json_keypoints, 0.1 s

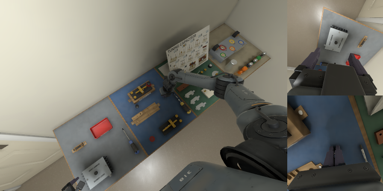R 405 -386 14, 1 0 -100, -35 -94 0, 8. L 221 325 219, 11 -9 -99, 99 14 10, 94. Base. Head -36 69. Camera 205 -33 956, 29 -22 -93, -59 -81 0
{"right": {"points": [404.6, -385.8, 134.2, 410.3, -373.0, 14.2, 400.7, -399.0, 14.2]}, "left": {"points": [207.5, 335.6, 337.8, 277.4, 332.7, 224.9, 165.0, 317.2, 213.3]}, "base": [0.0, 0.0, 0.000], "head": [-0.635, 1.198]}

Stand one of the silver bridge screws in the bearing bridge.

{"right": {"points": [384.8, -379.7, 157.5, 397.9, -371.9, 38.0, 393.3, -391.4, 37.9]}, "left": {"points": [207.5, 335.3, 337.7, 277.3, 332.4, 224.7, 164.9, 316.9, 213.2]}, "base": [0.0, 0.1, 0.000], "head": [-0.633, 1.198]}
